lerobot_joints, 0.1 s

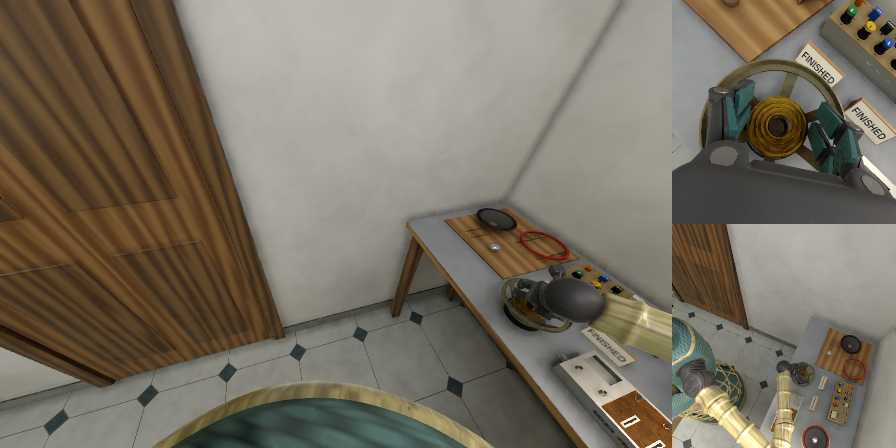R joints 119 81 44 135 40 75 95, 612 -460 81, 56 -33 -76, -51 -86 0, 79. Torso joints 610. Base. Camera 133 19 667, 74 18 -65, 24 -97 0
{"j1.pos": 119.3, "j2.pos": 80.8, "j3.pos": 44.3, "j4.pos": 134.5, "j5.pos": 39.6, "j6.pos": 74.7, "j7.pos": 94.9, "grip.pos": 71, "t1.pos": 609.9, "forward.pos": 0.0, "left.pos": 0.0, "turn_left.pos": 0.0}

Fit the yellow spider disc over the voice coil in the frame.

{"j1.pos": 119.0, "j2.pos": 80.7, "j3.pos": 44.1, "j4.pos": 134.5, "j5.pos": 39.2, "j6.pos": 74.5, "j7.pos": 95.3, "grip.pos": 70, "t1.pos": 609.9, "forward.pos": 0.1, "left.pos": 0.0, "turn_left.pos": 0.0}
